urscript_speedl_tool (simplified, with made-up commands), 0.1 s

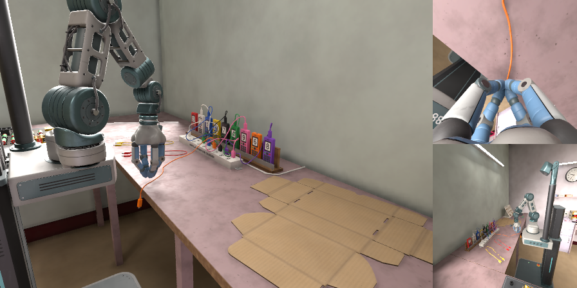R -222 371 877, -2 99 -13, 58 -10 -81, 2, tips 0 -10 159, 11 0 160, 0 11 159, -11 0 159. Base. Camera 416, 0 30 95, 100 -1 0

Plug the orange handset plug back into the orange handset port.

speedl(in_tool([0.042, -0.025, 0.014, 0.19, 0.25, -0.59]), a=5)
rq_move(255)
set_thumb([0.000, 0.000, 0.000])
set_index([-0.009, 0.000, -0.005])
set_middle([0.000, 0.000, 0.000])
set_ring([0.015, 0.000, -0.003])
set_base([0.000, 0.000, 0.00])
